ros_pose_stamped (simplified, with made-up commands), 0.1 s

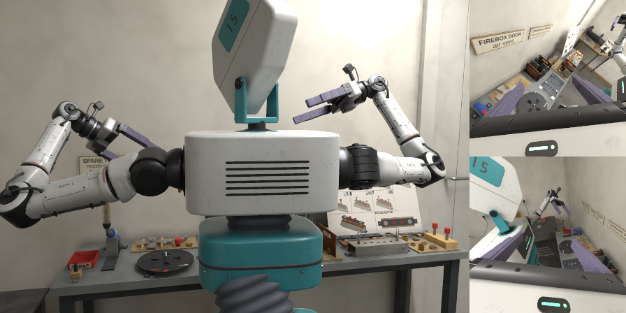R 311 -184 500, -13 94 -31, 93 1 -36, 128. L 393 312 351, 34 -77 -54, -61 -62 50, 128. Base. Camera -735 133 485, 99 -10 -11, -10 -99 0
right_pose: {position: {x: 0.3111, y: -0.1844, z: 0.5000}, orientation: {x: -0.640, y: -0.496, z: -0.294, w: 0.508}}
right_gripper: {position: 0.1280}
left_pose: {position: {x: 0.3927, y: 0.3118, z: 0.3509}, orientation: {x: 0.849, y: -0.225, z: 0.301, w: 0.372}}
left_gripper: {position: 0.1280}
base: {forward: 0.0000, left: 0.0000, turn_left: 0.000}

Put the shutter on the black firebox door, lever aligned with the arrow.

right_pose: {position: {x: 0.3109, y: -0.1847, z: 0.5001}, orientation: {x: -0.639, y: -0.496, z: -0.294, w: 0.508}}
left_pose: {position: {x: 0.3975, y: 0.2909, z: 0.3267}, orientation: {x: 0.874, y: -0.200, z: 0.257, w: 0.361}}
base: {forward: -0.0002, left: 0.0000, turn_left: 0.000}
